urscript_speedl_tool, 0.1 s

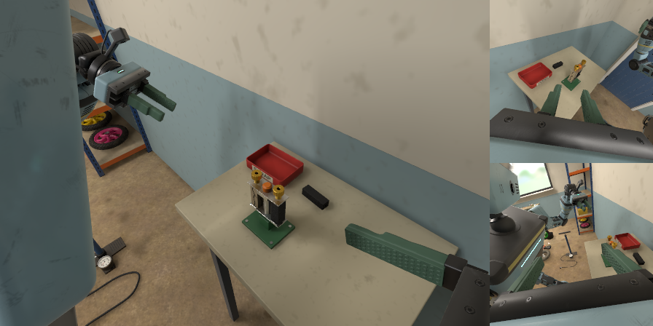R 46 216 90, -68 29 68, 71 0 71, 110. L -188 279 491, 81 51 -30, -29 -10 -95, 38. Base. Camera 541, -5 67 74, 100 7 0

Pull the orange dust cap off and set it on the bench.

speedl(in_tool([0.000, 0.000, 0.000, 0.00, 0.00, 0.00]), a=5) # right
rq_move(0) # right
speedl(in_tool([0.034, 0.004, 0.055, 0.03, -0.21, 0.17]), a=5) # left
rq_move(167) # left
set_base([0.000, 0.000, 0.00])
